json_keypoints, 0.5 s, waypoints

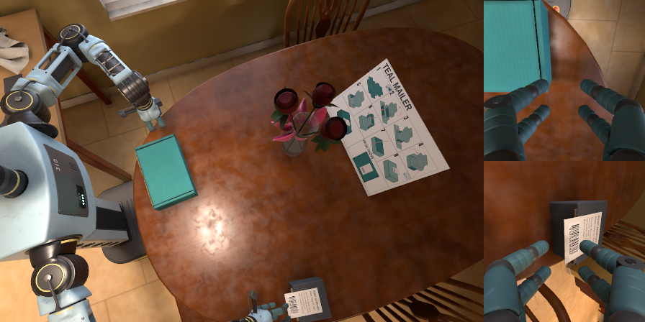R 543 -579 848, 69 -16 -70, 69 -15 71, 35, tips 18 -26 131, 19 26 131, -19 26 131, -19 -26 131. L 378 178 907, 1 0 -100, 0 100 0, 36, tips 19 26 131, 19 -26 131, -19 -27 131, -19 26 132. Base. Camera 505 -310 1825, 11 24 -96, 93 -37 1
{"right": {"points": [459.9, -560.6, 932.7, 524.0, -575.2, 828.6, 562.0, -583.7, 867.8], "thumb": [18.4, -25.8, 131.0], "index": [18.6, 25.7, 130.8], "middle": [-18.6, 25.7, 130.8], "ring": [-18.6, -25.6, 131.2]}, "left": {"points": [376.8, 178.1, 1027.4, 377.6, 206.1, 907.4, 377.4, 149.7, 907.5], "thumb": [18.7, 26.2, 131.2], "index": [18.6, -26.3, 131.1], "middle": [-18.6, -26.6, 131.3], "ring": [-18.6, 26.2, 131.5]}, "base": [0.0, 0.0, 0.000]}

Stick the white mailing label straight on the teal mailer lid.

{"right": {"points": [468.7, -555.5, 932.7, 532.7, -569.2, 828.4, 571.1, -577.2, 867.7], "thumb": [18.4, -25.9, 131.1], "index": [18.6, 26.0, 130.9], "middle": [-18.6, 26.0, 130.8], "ring": [-18.6, -25.8, 131.0]}, "left": {"points": [377.2, 178.1, 1027.2, 377.9, 206.2, 907.2, 377.6, 149.6, 907.3], "thumb": [18.7, 26.1, 131.2], "index": [18.6, -26.8, 131.1], "middle": [-18.6, -26.5, 131.3], "ring": [-18.6, 26.6, 131.5]}}
